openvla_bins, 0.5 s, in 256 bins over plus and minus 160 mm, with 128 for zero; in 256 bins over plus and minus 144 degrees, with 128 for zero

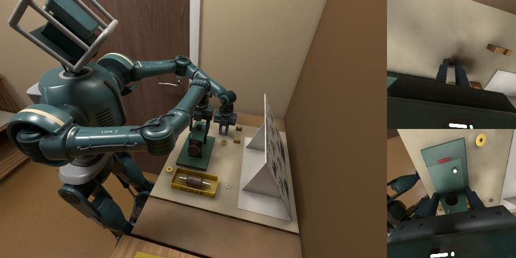R 24 2 892, -2 79 62, 97 17 -19, 62. L 158 19 1079, -2 78 62, 97 17 -19, 18. Base. Camera 715, 2 -78 -63

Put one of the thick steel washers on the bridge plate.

128 125 126 128 128 128 173 128 128 128 128 128 128 23 128 128 128
